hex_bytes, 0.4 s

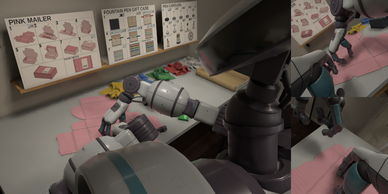R -77 740 843, 1 100 3, -78 3 -63, 27, tips 19 32 153, 29 78 153, 6 81 154. L -28 680 689, -5 99 10, 59 11 -80, 28, tips 25 -25 133, 25 -92 135, 8 -54 93. Base. Camera 763, 5 52 85, 100 -10 0

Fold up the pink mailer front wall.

8EE8DE7FB7E980070CC258008008008008008008008008007CE9867C180F7EA703C31800800800800800800800800800800800800
